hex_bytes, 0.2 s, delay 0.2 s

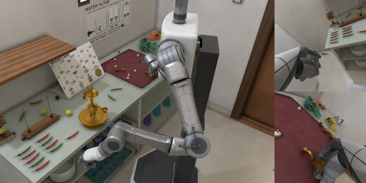R 153 1157 1786, 0 100 -1, 45 1 89, 26, tips 15 31 133, 26 72 135, 6 72 135, -11 44 64. L -177 985 733, 0 100 0, 100 0 -3, 0, tips 27 -85 102, 31 -119 131, 6 -43 70, -11 -41 64. Base. Camera 1189, 1 60 80, 100 -2 0

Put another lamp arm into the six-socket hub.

84474A6B47E47FF739E367FE7CE81280181A8047FA81B800800800800800800800800800800FFF800800800800800800800800800800800800800800800
